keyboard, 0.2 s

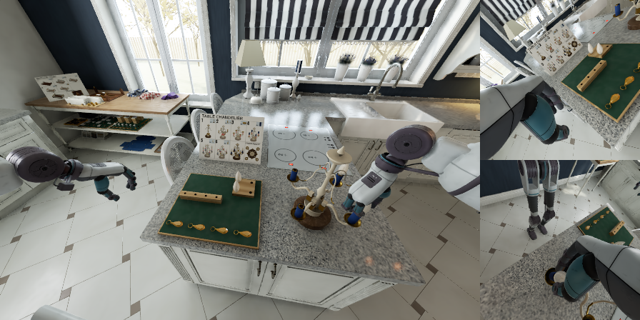R 429 473 318, 42 90 9, -88 43 -22, 26, tips 21 35 153, 31 80 154, 6 83 155. L -462 498 410, 0 100 0, -47 0 -89, 40, tips 22 -28 153, 30 -89 155, 6 -88 155. Base. Head 13 40. Camera 697, 0 64 77, 100 0 0

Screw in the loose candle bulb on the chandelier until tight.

R> a2 w1 e24 x15
